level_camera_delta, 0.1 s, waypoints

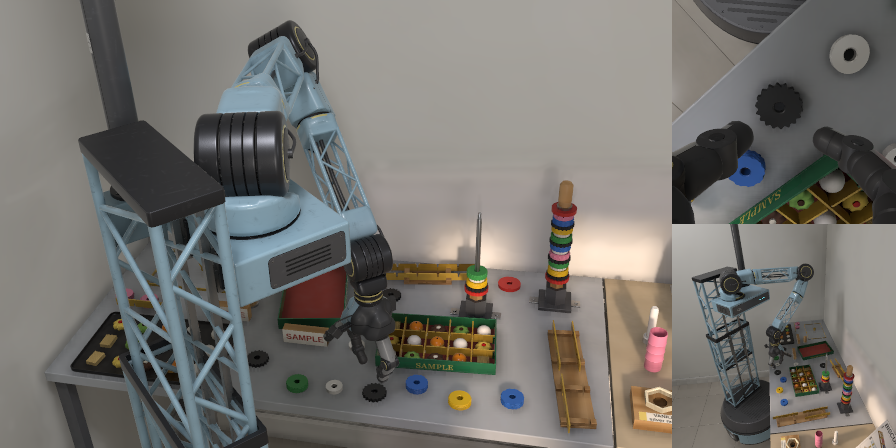R 13 1165 1345, 0 100 1, -56 0 83, 48, tips 0 -37 176, 30 124 157, 0 34 178, -30 125 157. Base. Camera 2009, -3 51 86, 100 6 0

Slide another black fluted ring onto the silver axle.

R500504500500499499495t500504500i500501499m500496500r500500500 B500500500
